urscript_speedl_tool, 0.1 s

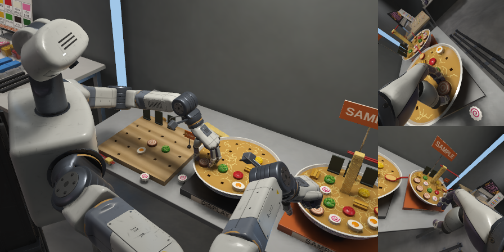R 308 660 614, 18 98 11, 85 -21 49, 35, tips 15 22 125, 24 71 125, 7 71 125, -10 40 66, -22 39 60. L 86 785 938, 0 100 -1, -84 1 54, 37, tips 16 -18 124, 25 -71 126, 6 -70 125, -10 -43 56, -22 -42 51. Base. Camera 888, 2 56 83, 100 -3 0

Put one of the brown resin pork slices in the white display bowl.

speedl(in_tool([0.000, 0.000, 0.000, 0.00, 0.00, 0.00]), a=5) # right
rq_move(162) # right
set_thumb([0.000, 0.000, 0.000]) # right
set_index([0.000, 0.000, 0.000]) # right
set_middle([0.000, 0.000, 0.000]) # right
set_ring([0.000, 0.000, 0.000]) # right
set_little([0.000, 0.000, 0.000]) # right
speedl(in_tool([0.000, 0.000, 0.000, 0.00, 0.00, 0.00]), a=5) # left
rq_move(136) # left
set_thumb([0.001, 0.035, 0.001]) # left
set_index([0.001, -0.044, 0.001]) # left
set_middle([0.000, -0.044, 0.002]) # left
set_ring([0.001, 0.006, 0.011]) # left
set_little([0.000, 0.000, 0.000]) # left
set_base([0.000, 0.000, 0.00])
